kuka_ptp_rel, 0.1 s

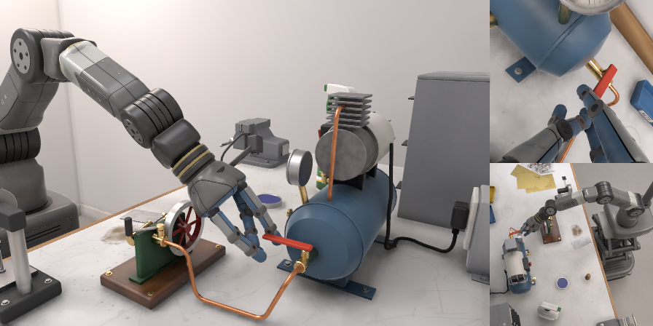R joints 93 44 70 31 25 58, 37 -633 82, 17 -70 -70, -98 -14 -10, 0, tips 0 20 112, 18 0 131, 0 24 130, -18 0 131. Torso joints 174. Camera -370 -852 327, 82 50 -28, 53 -85 2

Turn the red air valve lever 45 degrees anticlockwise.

PTP_REL {A1 1.13, A2 0.82, A3 -1.50, A4 2.22, A5 1.91, A6 -3.72}
SET_index({index_x 0.9, index_y 0.0, index_z -0.8})
